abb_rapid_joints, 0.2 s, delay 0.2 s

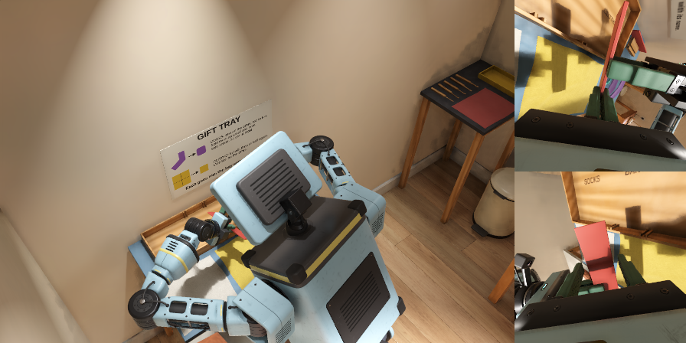R joints 115 39 -83 110 -76 52 -115, 478 -10 160, 0 71 -70, 1 -70 -71, 62. L joints 117 42 -85 121 98 -50 76, 427 8 163, 0 -70 -71, 0 -71 70, 4. Torso joints 356. Base. Camera -383 715 1623, 47 -50 -73, -75 -66 -3
T_ROB_R: MoveAbsJ [114.8,38.8,-82.9,110.2,-76.1,52.4,-114.5], vmax, fine, tool0;
T_ROB_R: g_MoveTo 61.9;
T_ROB_L: MoveAbsJ [116.9,41.6,-84.9,121.3,98.4,-49.7,76.3], vmax, fine, tool0;
T_ROB_L: g_MoveTo 3.9;
Set_torso [356.0];
Set_base [0.0,0.0,0.0];

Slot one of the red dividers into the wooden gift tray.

T_ROB_R: MoveAbsJ [119.7,45.9,-82.3,112.7,-71.9,57.3,-111.3], vmax, fine, tool0;
T_ROB_L: MoveAbsJ [117.3,41.0,-84.9,120.4,98.9,-50.9,75.7], vmax, fine, tool0;
T_ROB_L: g_MoveTo 0.4;
Set_base [-0.1,-0.1,0.0];
